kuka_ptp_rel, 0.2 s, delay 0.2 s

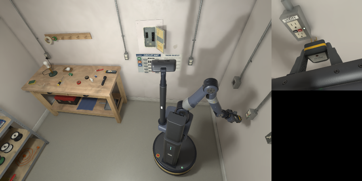R joints 78 31 120 -19 -33 12, 202 -470 1053, 35 -80 -48, -92 -39 -2, 45. Torso joints 588. Base. Camera -771 -113 2306, 54 40 -74, 47 -87 -13

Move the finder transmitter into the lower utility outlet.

PTP_REL {A1 -5.47, A2 2.23, A3 -4.11, A4 14.33, A5 4.19, A6 -9.17}
GRIP(35.9)
